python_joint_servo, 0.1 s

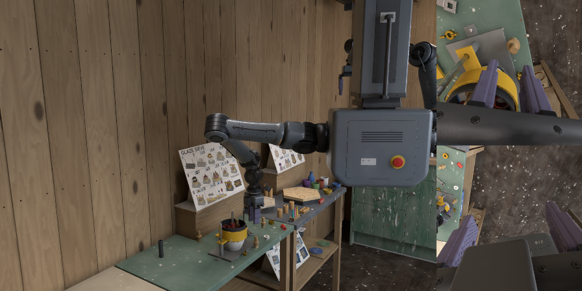R joints 157 0 -141 69 79 104 -64, 392 5 693, 0 0 -100, 0 -100 0, 94. L joints 49 107 -87 135 -55 -17 -122, 186 451 135, 0 0 -100, -82 -57 0, 31. Torso joints 754. Base. Camera -1389 366 774, 97 15 -18, 15 -99 -2
right.servo_j([2.741, -0.007, -2.456, 1.204, 1.387, 1.820, -1.113])
right.gripper.move(0.094)
left.servo_j([0.854, 1.867, -1.521, 2.364, -0.957, -0.292, -2.123])
left.gripper.move(0.031)
torso.move(0.754)
base.move(0.000, 0.000, 0.000)

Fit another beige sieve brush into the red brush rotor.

right.servo_j([2.741, -0.007, -2.457, 1.204, 1.389, 1.819, -1.112])
left.servo_j([0.804, 1.780, -1.582, 2.309, -0.865, -0.366, -2.192])
